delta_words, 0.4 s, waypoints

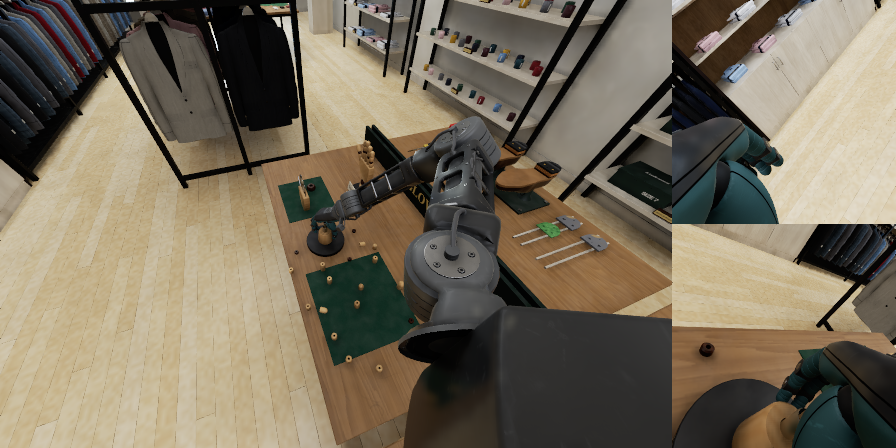R -42 740 604, 1 100 1, -87 0 49, 62, tips 15 8 125, 24 85 125, 6 86 125, -10 40 66. L -416 289 -180, 0 100 0, 100 0 -9, 96, tips 15 12 123, 21 -106 124, 4 -106 125, -13 -107 122. Base. Head -85 49. Camera 1531, 0 75 66, 100 0 0

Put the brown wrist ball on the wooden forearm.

R right 1 up 52 away 1 tipaway 0t500500500i500501500m500500500r500500499 B500500500
